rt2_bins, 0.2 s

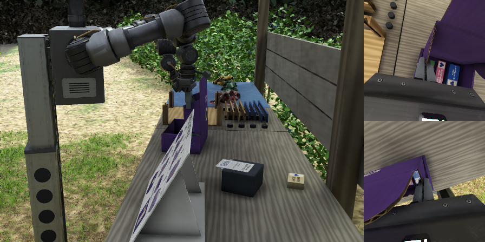R 473 -104 206, 4 -2 -100, -47 -88 0, 2. L 555 105 180, 55 -22 -81, -37 -93 0, 2. Base. Camera 68 -1573 562, 24 93 -27, 97 -25 1

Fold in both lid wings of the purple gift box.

0 139 123 123 118 107 126 255 140 121 121 117 108 131 254 128 128 128
